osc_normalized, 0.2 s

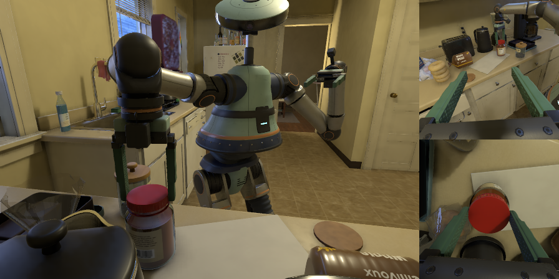R 408 -571 136, -1 -1 -100, 56 83 -1, 71. L 311 79 295, 28 -94 -20, -96 -28 -3, 80. Camera 776 -687 348, -79 53 -29, 56 83 0

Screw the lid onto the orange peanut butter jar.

[-0.004, 0.005, -0.001, -0.004, 0.008, -0.585, -0.53, 0.000, 0.000, 0.000, 0.000, 0.000, 0.000, -1.00]
